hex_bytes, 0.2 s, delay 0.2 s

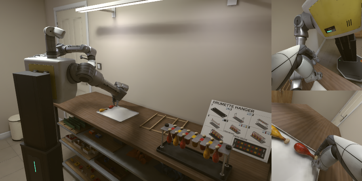R -205 665 1780, -3 100 -4, -75 1 66, 7, tips 16 33 134, 17 65 135, 7 48 68, -11 46 60. L -373 303 1457, 0 100 0, -27 0 96, 35, tips 14 -25 134, 25 -77 136, 7 -76 135, -11 -44 71. Base. Camera 691, 0 27 96, 100 -2 0

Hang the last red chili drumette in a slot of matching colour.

7EC80072F7EC51480EFFF8008008008008008008008008008008008007FE7FB7FF800800800A9C800800800800800800800800800800800800800800800
